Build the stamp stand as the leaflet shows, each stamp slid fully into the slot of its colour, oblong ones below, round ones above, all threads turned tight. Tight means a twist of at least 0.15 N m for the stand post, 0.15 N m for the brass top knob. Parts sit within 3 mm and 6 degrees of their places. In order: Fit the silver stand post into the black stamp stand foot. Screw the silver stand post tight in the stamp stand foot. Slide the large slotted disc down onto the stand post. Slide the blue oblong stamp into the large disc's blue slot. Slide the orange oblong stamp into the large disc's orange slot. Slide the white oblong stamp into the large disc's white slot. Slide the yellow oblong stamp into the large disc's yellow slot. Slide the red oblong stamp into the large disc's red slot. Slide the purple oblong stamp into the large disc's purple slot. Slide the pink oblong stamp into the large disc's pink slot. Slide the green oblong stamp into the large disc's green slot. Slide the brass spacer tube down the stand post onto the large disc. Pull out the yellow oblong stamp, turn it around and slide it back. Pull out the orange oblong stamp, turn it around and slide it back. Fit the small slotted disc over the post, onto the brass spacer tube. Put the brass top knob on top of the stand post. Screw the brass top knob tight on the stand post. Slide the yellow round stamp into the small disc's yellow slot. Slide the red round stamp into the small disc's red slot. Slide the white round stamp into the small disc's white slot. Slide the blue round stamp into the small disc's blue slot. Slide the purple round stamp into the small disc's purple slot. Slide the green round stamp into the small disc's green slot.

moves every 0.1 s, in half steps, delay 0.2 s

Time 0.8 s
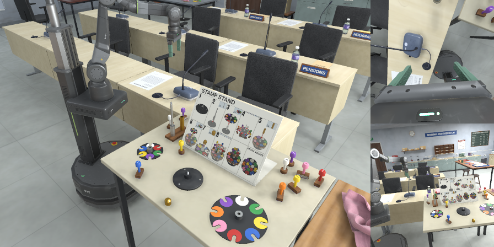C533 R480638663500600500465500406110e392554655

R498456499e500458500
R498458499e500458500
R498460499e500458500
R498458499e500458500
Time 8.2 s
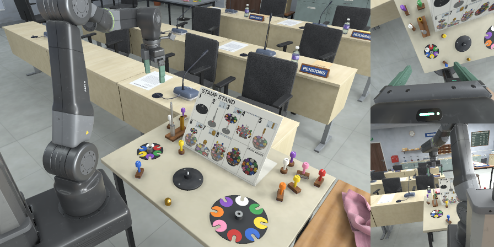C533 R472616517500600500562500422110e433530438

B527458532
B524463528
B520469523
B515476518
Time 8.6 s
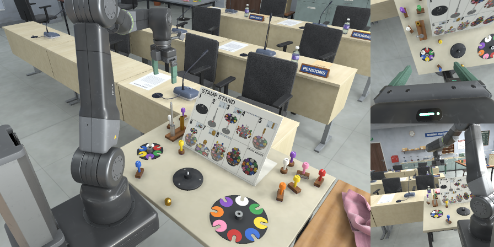C533 R480616516500600500569500427110e450530433

B511483513
B506490508
hold
hold
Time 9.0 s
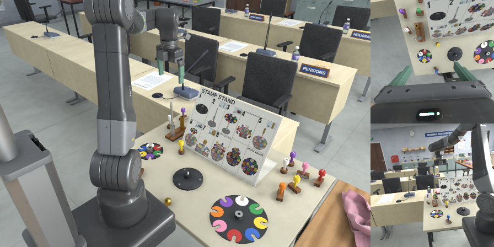C533 R485616515500600500572500431110e458530431

hold
hold
hold
R500512500500492500460
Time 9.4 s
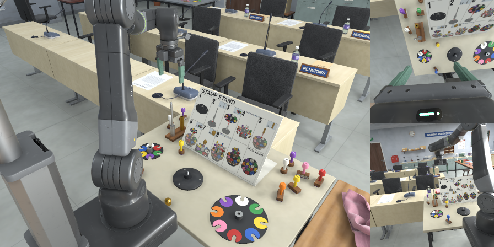C533 R485616516500600500573500431110e458530431

R498526506500480500460
R498538514500456500460
R498544522500432500500
R496548528502412501460
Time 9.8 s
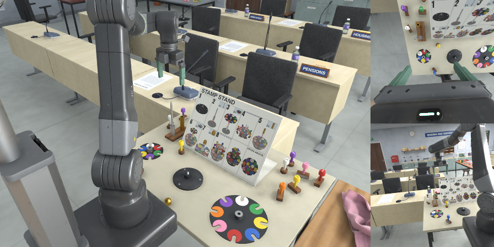C533 R485621517500600499583500444089e458531435

R495550532502398501472
R495550534500392500500
R496548536500392500500
R496548536500392500500
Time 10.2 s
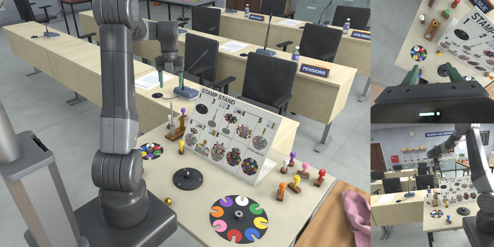C533 R484631524500600500599500512070e458534444

R494548536502392501500
R494548536502392501500
R494548536502394501500
R495546534500406500500
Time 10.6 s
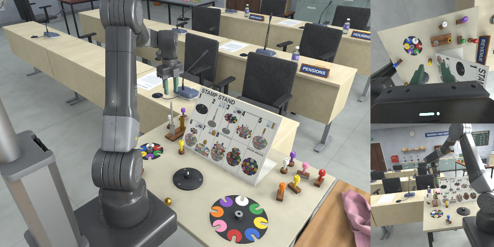C533 R483642533500600500561501579042e459540454

R496544530502422501500
R498540520502452501500
R499532510502478499500
R499518504
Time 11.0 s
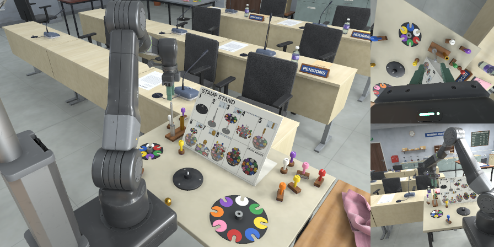C533 R482652539500600499510501600042e459546463

hold
R501498498500500500500
hold
hold
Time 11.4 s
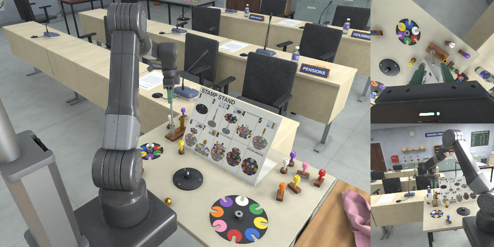C533 R482654540500600500506500600042e459547465

hold
hold
R500496494
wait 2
R501498496
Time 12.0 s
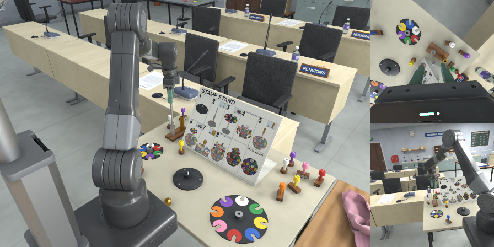C533 R482654540500600500506500600042e459546465

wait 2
R500516500
R502534501
R502552501
R502556501
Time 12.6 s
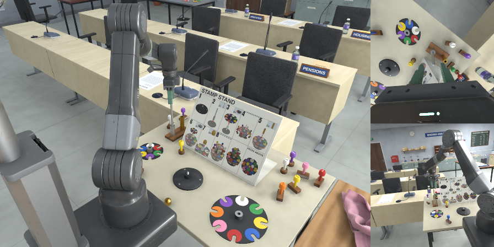C533 R482658540500600500506500600042e459548466

R501552498
R501540496500500500460
R499520496502500501460
R499504498502500501460
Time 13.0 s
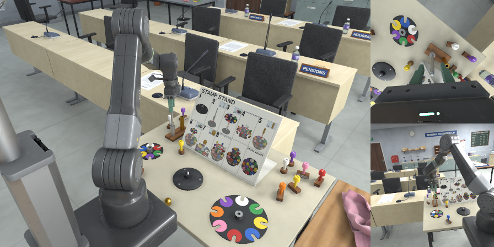C533 R482669541500600499506501600042e460552472

R501498498
R501498498500500500462
hold
hold
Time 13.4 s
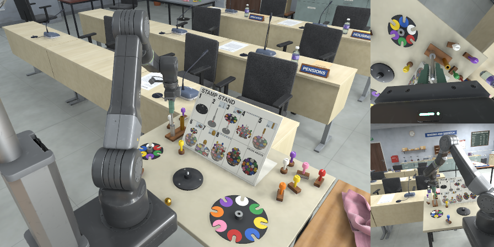C533 R482670541500600500506500600010e460553472

hold
R501496496
R499484496
R500468494
R497460481500498500500
R496462462500494500500
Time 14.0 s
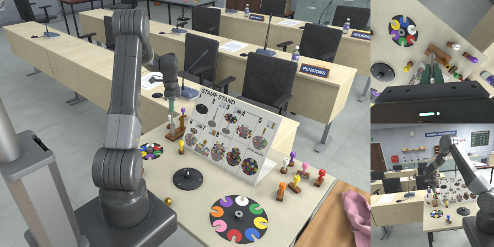C533 R482667540500600500506500600010e460551470

R494470432500482500500
R491478406500472500500
R490486387500462500500
R493492377498454499500
